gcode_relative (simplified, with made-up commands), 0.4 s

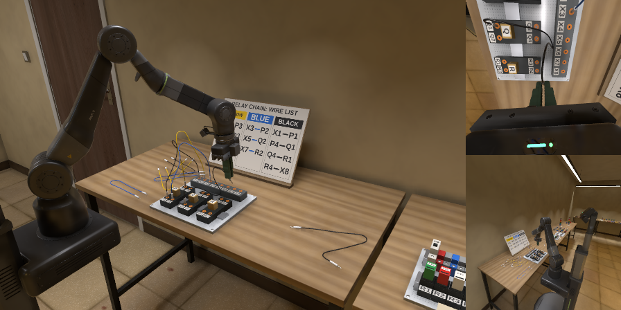R 491 -336 133, 1 -6 -100, 99 11 0, 5. Base. Camera -372 -1022 677, 73 56 -39, 59 -80 -5

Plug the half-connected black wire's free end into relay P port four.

G91 G1 X-8.8 Y87.1 Z-7.3 A24.6 B2.2 C-3.6 S0.0
